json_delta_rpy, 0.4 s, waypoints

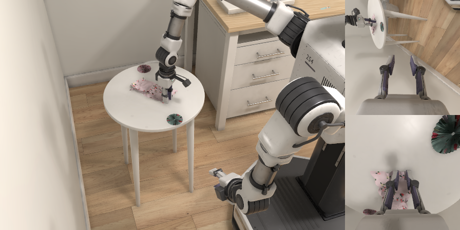R 488 -432 636, 0 0 -100, 70 72 -1, 18. L 483 92 737, 7 -78 -62, -14 61 -78, 40. Camera 813 688 1662, -21 -69 -70, -96 29 0

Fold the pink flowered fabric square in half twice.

{"right": {"position": {"x": -4.0, "y": -4.5, "z": -4.1}, "rotation": {"roll": 0.2, "pitch": 0.1, "yaw": 0.0}, "grip": 0.14}, "left": {"position": {"x": 0.8, "y": -0.3, "z": -0.4}, "rotation": {"roll": 0.0, "pitch": 0.1, "yaw": 0.0}}}
